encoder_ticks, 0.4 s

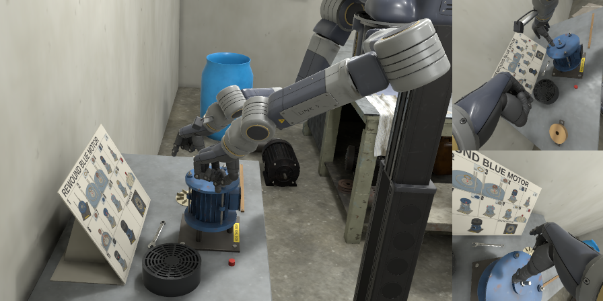R joints -25 27 -23 77 -30 -95 79, 493 -7 240, 4 -3 -100, 81 -59 5, 71, tips 16 -11 123, 15 106 124, 6 44 74, -10 40 66, -21 39 60. L joints 80 99 -123 106 123 -24 -47, 409 294 324, 0 0 -100, -71 71 -1, 0, tips 21 -44 80, 17 -48 125, 6 -44 74, -10 -40 66, -22 -39 59. Torso joints 820. Base. Camera 406 1308 898, -1 -90 -43, -100 -2 5
1760,2351,1785,2919,1712,969,2941,71,16,-11,123,15,106,124,6,44,74,-10,40,66,-21,39,60,2955,3178,650,3258,3444,1775,1509,0,21,-44,80,17,-48,125,6,-44,74,-10,-40,66,-22,-39,59,820,0,0,2048

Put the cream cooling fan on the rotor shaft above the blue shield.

1795,2327,1788,2958,1709,987,2893,60,15,-2,124,15,95,125,6,44,74,-10,40,66,-21,39,60,2954,3179,650,3259,3444,1777,1510,0,21,-44,81,17,-48,125,6,-44,75,-10,-40,67,-22,-39,60,820,0,0,2048
